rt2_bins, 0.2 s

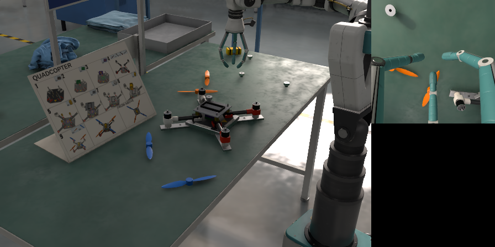R 602 -102 115, 0 1 -100, -57 82 0, 39, tips 0 -25 199, 23 13 200, -22 13 200. Base. Camera -512 1300 817, 62 -62 -49, -71 -71 0

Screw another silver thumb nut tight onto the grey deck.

0 144 87 122 128 128 136 199 128 128 128 128 128 128 128 128 128 128 128 128
